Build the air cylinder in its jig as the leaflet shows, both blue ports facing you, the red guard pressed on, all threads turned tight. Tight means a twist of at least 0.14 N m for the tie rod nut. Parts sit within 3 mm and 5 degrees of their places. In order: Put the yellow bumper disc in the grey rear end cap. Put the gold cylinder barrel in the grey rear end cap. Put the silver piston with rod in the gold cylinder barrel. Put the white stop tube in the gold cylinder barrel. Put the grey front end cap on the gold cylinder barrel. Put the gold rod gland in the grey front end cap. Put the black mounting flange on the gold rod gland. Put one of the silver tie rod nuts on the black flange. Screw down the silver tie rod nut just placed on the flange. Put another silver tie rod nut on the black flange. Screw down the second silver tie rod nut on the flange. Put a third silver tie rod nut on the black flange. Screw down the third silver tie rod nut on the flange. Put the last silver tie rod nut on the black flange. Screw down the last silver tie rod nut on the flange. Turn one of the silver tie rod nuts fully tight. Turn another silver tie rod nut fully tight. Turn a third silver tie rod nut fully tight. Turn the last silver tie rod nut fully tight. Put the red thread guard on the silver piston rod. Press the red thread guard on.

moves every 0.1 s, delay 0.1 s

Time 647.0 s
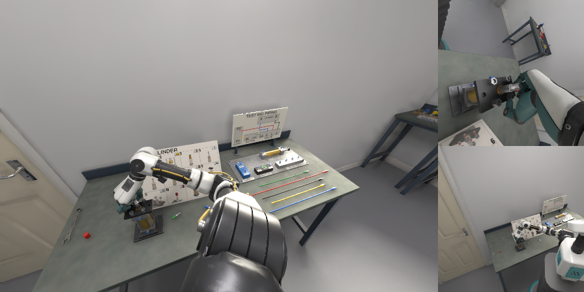C535 R410633344477597512452500412008t517530607i518564608m507543572r490541563l478540557e503606341 E426535

R500483498r500500502
R500473498r500499503
R500466498r500500502l501500501
R500463499
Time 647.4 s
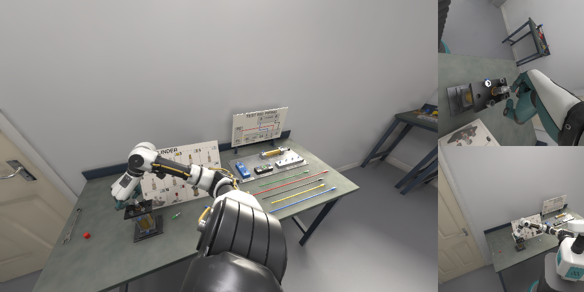C535 R410624344477597513452500412008t517530606i518564608m507543574r490540565l478540558e502602345 E426535

R500468499r500500501
R500477499l500499501
R500487499
hold
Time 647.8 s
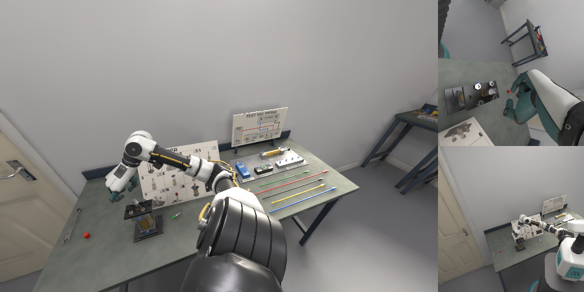C535 R410614344477597513452500412008t517530606i518564608m507543574r490540566l479539560e501597347 E426535

R500497498
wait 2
Ri499500500
Rt501498505i499504506
Rt501486514i497517515
Rt501471518i497532516
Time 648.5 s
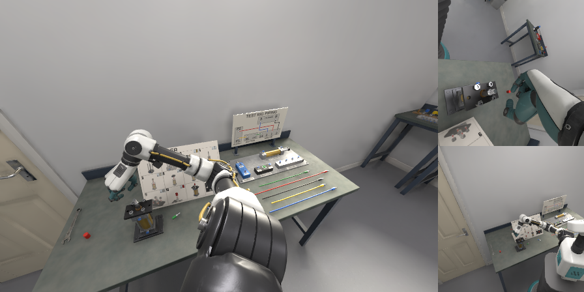C535 R410614344477597512452500412009t517530607i517565610m507543574r490540566l478539560e501597348 E426535

Rt499466512i499535508
Rt498471503
Rt497484498i501510498
hold
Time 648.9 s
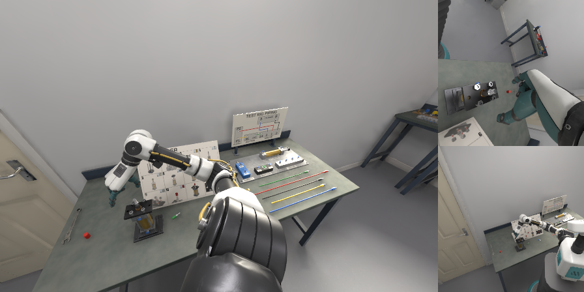C535 R410614344477597512452500412066t517492624i515604624m507543574r490540566l478539560e501597347 E426535

R500498499
Ri500501500
hold
hold
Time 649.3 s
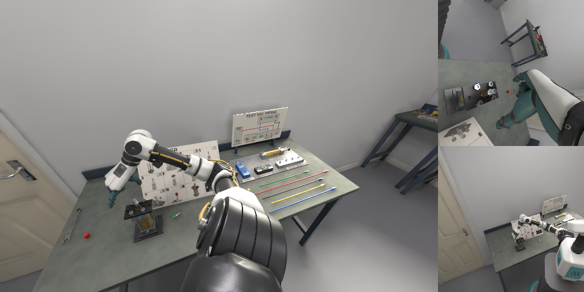C535 R410614344477597512452500412071t515488623i515606623m507543574r490540566l478539560e501597348 E426535

hold
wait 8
R496501498500502499500t500504502i500498501
R490505497500505499500t500518502i500488502
R481511494499509498500i500489502
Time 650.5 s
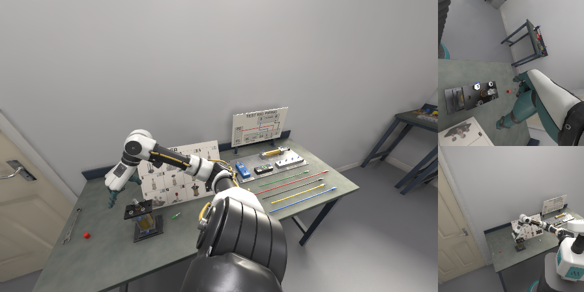C535 R409614344478597513451500413071t515488623i515606624m507543574r490540566l478539560e500598347 E426535

R473516492498513497500i500489500
R467520491498516497500t500509499
R466522491498518497500t500512500
R466523491497519497500t500513500i500493499
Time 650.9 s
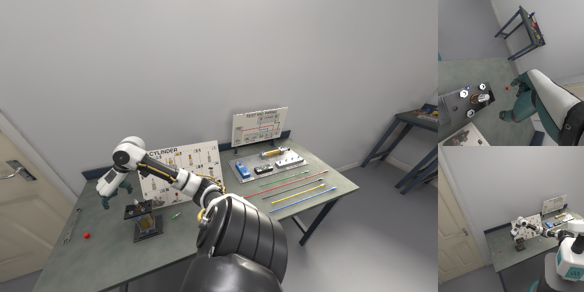C535 R398622341484598513435500424043t515508624i515590626m507543574r490540566l478539560e484612332 E426535

R466523491497519497500t500511500i500488500
R467523491497519497500t500508500i500487500
R467524491498519497500t500501500i500488500
R467524491498519498500t500501500i500495500
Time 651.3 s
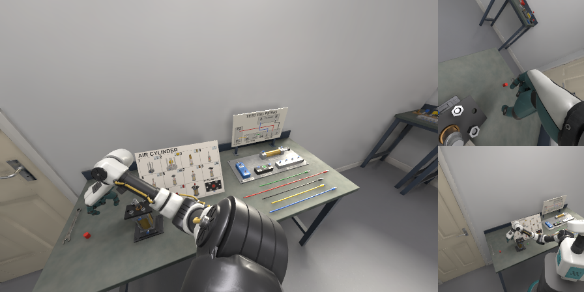C535 R387631339491599511420500440025t515521625i515579625m507543574r490540566l478539560e473617320 E426535

R467524492498519498500t500502500i500495500
R467525492497519499500t500502499
R466525492497519499500t500507499i500492499m500500498r500500498l500501498
R466526492497519499500t500502500i500498500m500501500r500500499l501500500
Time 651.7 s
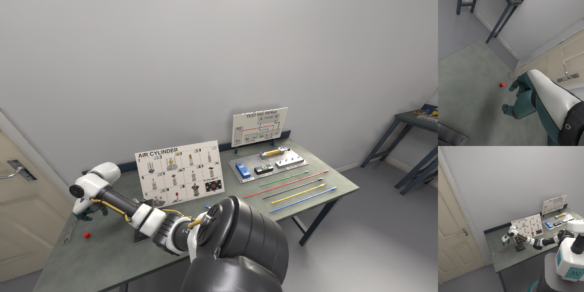C535 R374641336498600508407501463020t515523624i515572625m507543574r490540566l478539560e462617308 E426535

R465525492497519500500t500507499i500494499m500500499r500500498l501500499
R467524492496518500500t500497500i500502500m499500502r500500501l500500501
R470522492497517501500
R477516494498513501500l500500501
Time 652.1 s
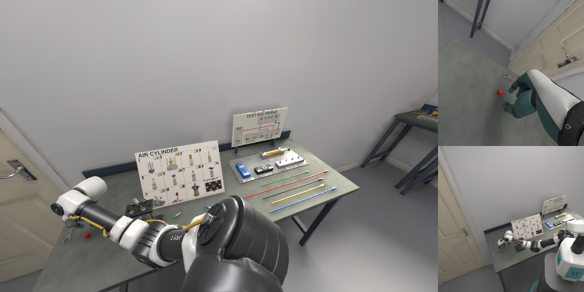C535 R360652332501600503401502487012t515528624i516567625m506543573r490540565l479539559e453613300 E426535

R486510496499508501500
R494503499500504501500
hold
hold
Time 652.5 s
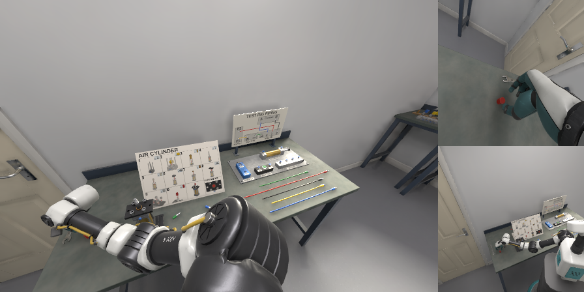C535 R353657331501600500400501500018t515523624i516570625m506543575r490540566l479539560e448610297 E426535

hold
hold
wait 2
R501503500
R501509500
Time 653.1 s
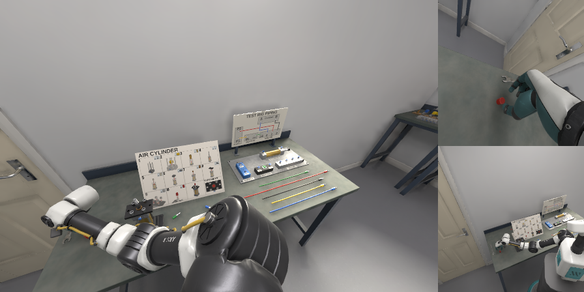C535 R353657331500600500400500500018t515523624i516570625m506543575r490540566l479539560e448610297 E426535

R501516500
R501520500
R501519500
R501513499
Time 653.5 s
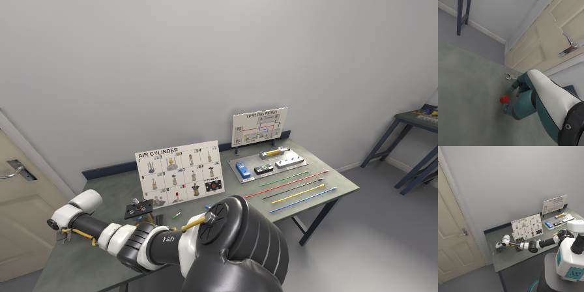C535 R353665331501600500400501500018t515523624i516570625m506543575r490540566l479539560e448609297 E426535

R501505499
hold
hold
R501498499t500504500i499497500
R501499499499500500500
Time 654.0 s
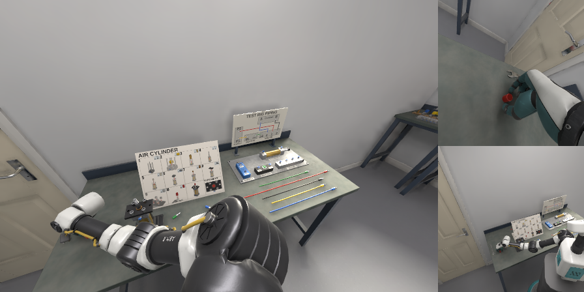C535 R353667331501600500400501500018t515524624i515570625m506543575r490540566l479539560e448609297 E426535

Ri499497500
Rt500503500i500496500
Rt500503500i500496500
Ri500496500
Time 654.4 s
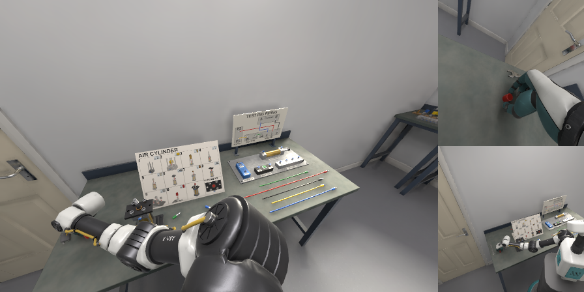C535 R353668331501600499400501500012t515528624i515566625m506543574r490540566l479539560e448609297 E426535

Rt500503500i500496500
Ri501496500
Rt500503500i501495500
Rt500498500
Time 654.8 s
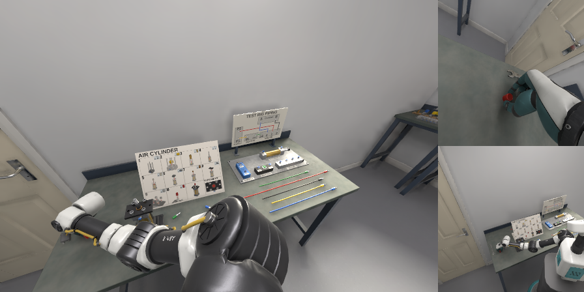C535 R353668331501600499400501500007t515531624i516562626m506543575r490540566l479539560e448609297 E426535

Rt500501500i500498499
Rt500507498i500494498m500500498r500500498l500500498
Rt501514496i501490496m501500497r500500497
Rt501514496i501489496l501500497
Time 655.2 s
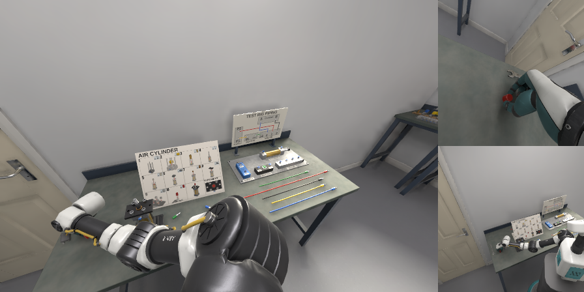C535 R354668331501600499400501500005t515531624i516560625m506543573r490540564l479539558e448609297 E426535

Ri502488496m500500497r500500497
Rm500500497r500500497l501501497
Rm500500497r500500497
Rm500500497r500500497l500500498
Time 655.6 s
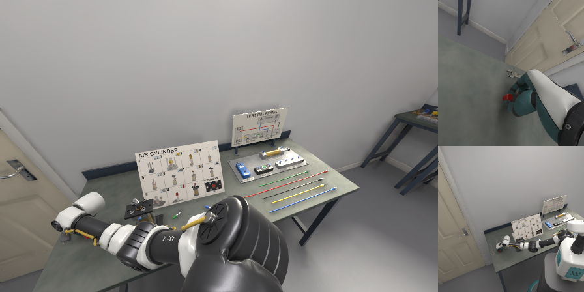C535 R354668331501600499400501500004t515532624i516559625m507544570r490540561l479540555e448609297 E426535

Rt501513496m500500497r500500497l500500498
hold
R501494499m500500497r500501498l500501498
R501489499
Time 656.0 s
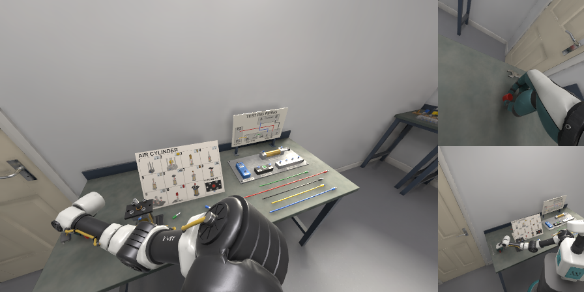C535 R354667331501600499400501500004t515532624i516559625m507544566r491540558l479540553e448609297 E426535

R504479500m500500497r499501498
R510468502500501500500
R520461506499502501500m500501498r499501499l500501499
R532460510498503500500
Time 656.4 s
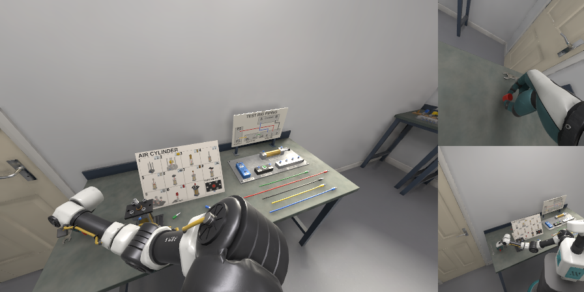C535 R356659332500600499400500501004t515532624i516559625m507544564r490541557l479541552e450611298 E426535

R539461512498504500500
R541461513498504500500r500502499
R542461512497503500500
R542460512497503501500
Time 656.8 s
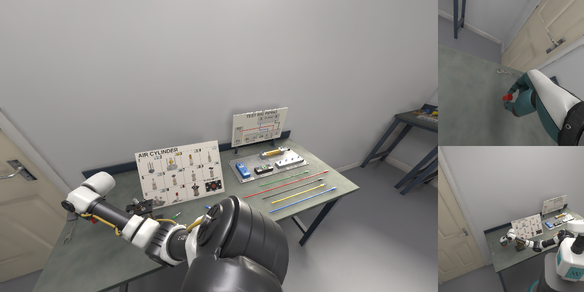C535 R372642338499600496400499507005t515532624i516559625m507545563r490543556l478542551e463619305 E426535

R542460511497503501500
R542459510497503501500
R541459509497502501500
R540459508498502501500
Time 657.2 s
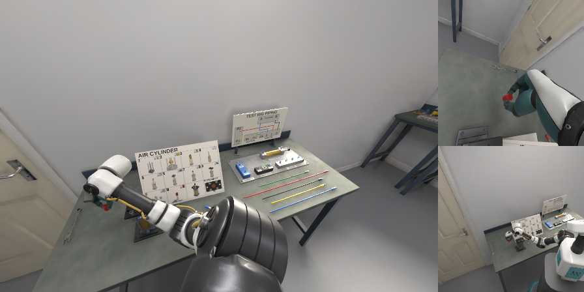C535 R389626342496600493401497511005t515532624i516559625m507545563r490543556l478542551e477620318 E426535

R542460506499502501500
R544463502500503501500
R545470498501504499500
R544479493503505497500
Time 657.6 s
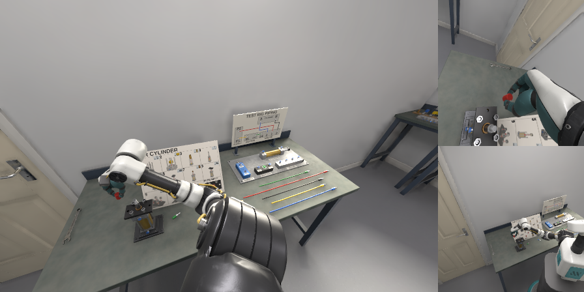C535 R403614344495600494401496514005t515532624i516559625m507545563r490543556l478542551e492614333 E426535

R537488490504505496500
R526495490503504497500
R513499492502502497500
R504500496
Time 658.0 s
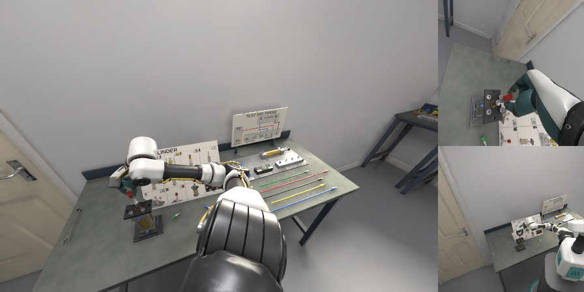C535 R417610341499600499402499520005t515532624i516559625m507545563r490543556l478542551e512597347 E426535

hold
hold
hold
hold
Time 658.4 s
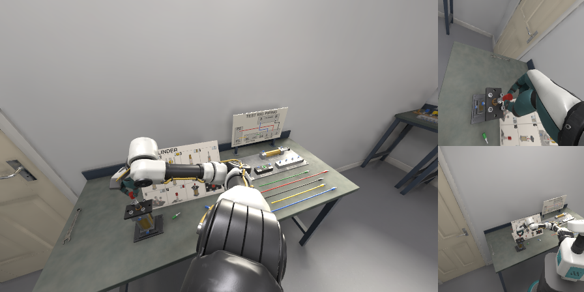C535 R418610341500600499402500520005t515532624i516559625m507545563r490543556l478542551e514595348 E426535

R499499498
hold
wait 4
R497499498
hold
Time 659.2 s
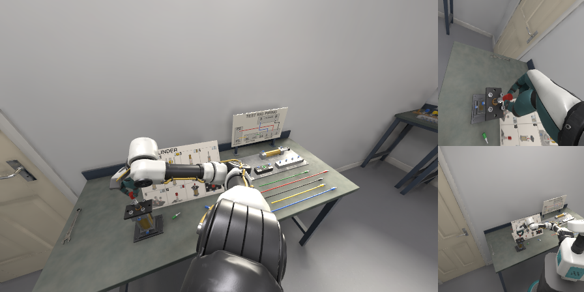C535 R418610341500600499402500520005t515532624i516559625m507545563r490543556l478542551e514595348 E426535

R497499498
R498499498
hold
hold
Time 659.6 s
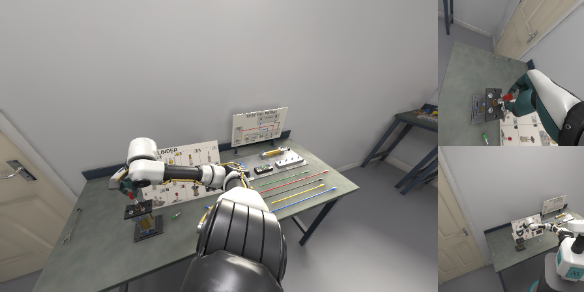C535 R417610341500600499402500520005t515532624i516559625m507545563r490543556l478542551e512598347 E426535

R499502498500500501500
R499506498
R499508499500500501500
R499508499
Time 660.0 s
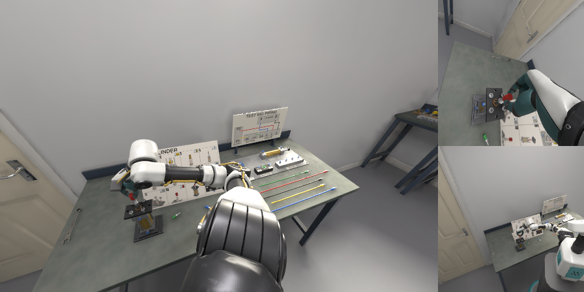C535 R417612341499600499402499520005t515532624i516559625m507545563r490543556l478542551e514597347 E426535

R499509498
R498510498
R498511498
R499510498
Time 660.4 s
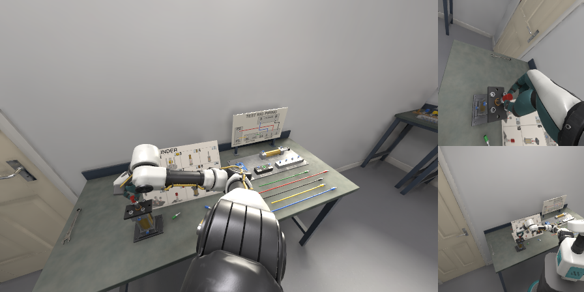C535 R417616341499600499402499520005t515532624i516559625m507545563r490543556l478542551e515600345 E426535

R499506498
hold
hold
hold
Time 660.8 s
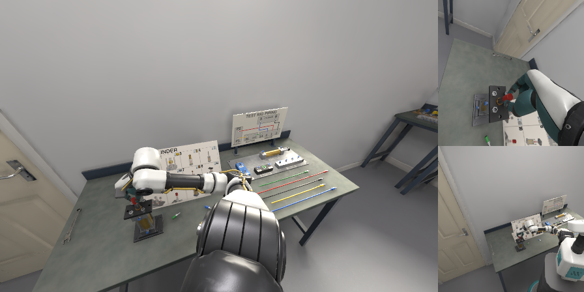C535 R417618341499600499402499520005t515532623i516560625m507545563r490543556l478542551e515603343 E426535

Rt501506498i501494498
Rt500501500i500500501
Rt500498500i500502500
R499500499t500496500i500504500
Rt500496500i500504499
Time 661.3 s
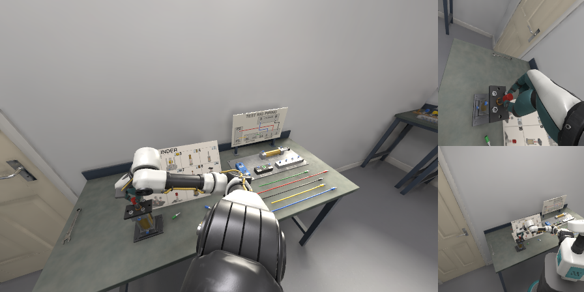C535 R417618340499600499402499520007t515531624i516561626m507545563r490543556l478542551e515603343 E426535

hold
Ri499503500m500499505r500498504l501498502
Rt500499501i499503501m500499506l501498505
Rt501499501m500500506r500498507l500499504
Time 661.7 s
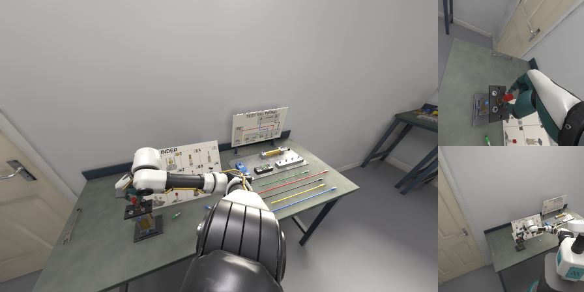C535 R417619341499600499402499520012t515527624i515565625m507544564r490543556l478541551e515603343 E426535

Rt500499500i500501500m500500504r500500504l500499503
Rm499501504r500500502
Rt500499500m499500502r500500502l500500502
Rm500500502r500500502l500500502
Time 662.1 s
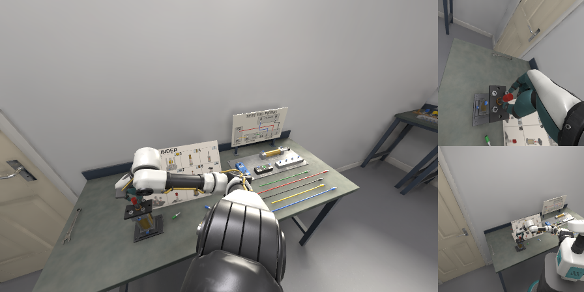C535 R417619341499600499402499520015t515526624i515568625m506544571r490541562l478539556e515603343 E426535

Rm500500502r500500502
R499494498m500500502r500500502l501500502
R499488498m500500502
R498479498r500499501
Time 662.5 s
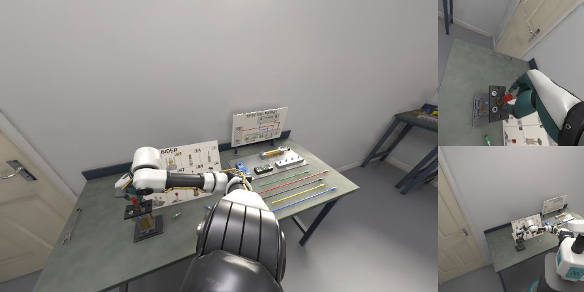C535 R417617341499600499402499520015t515525624i515568625m506544573r490541565l479539559e515602343 E426535

R498474499
R499476498
R499482498
R499490498
